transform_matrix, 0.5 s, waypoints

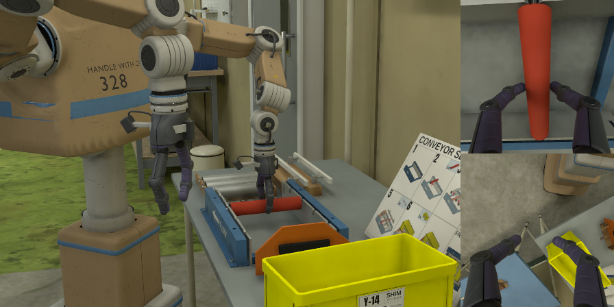R 387 -293 295, 0 0 -100, -8 100 0, 50, tips 0 -34 146, 0 33 146. L 261 361 57, 0 0 -100, -63 77 0, 37, tips 0 28 146, 0 -26 146. Base. Camera 915 -1106 613, -45 86 -24, 89 45 -3
right matrix: -0.996 -0.085 -0.001 0.387 -0.085 0.996 0.002 -0.293 0.000 0.002 -1.000 0.295; gripper: 0.050; thumb: 0.000 -0.034 0.146; index: 0.000 0.033 0.146
left matrix: -0.773 -0.634 0.001 0.261 -0.634 0.773 0.000 0.361 -0.001 -0.001 -1.000 0.057; gripper: 0.037; thumb: 0.000 0.028 0.146; index: 0.000 -0.026 0.146
base: 0.000 0.000 0.000

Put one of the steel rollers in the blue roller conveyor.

right matrix: -0.996 -0.085 -0.001 0.387 -0.085 0.996 0.001 -0.293 0.001 0.001 -1.000 0.295
left matrix: -0.773 -0.634 0.001 0.261 -0.634 0.773 0.000 0.360 -0.001 -0.001 -1.000 0.072; gripper: 0.043; thumb: 0.000 0.030 0.146; index: 0.000 -0.029 0.146
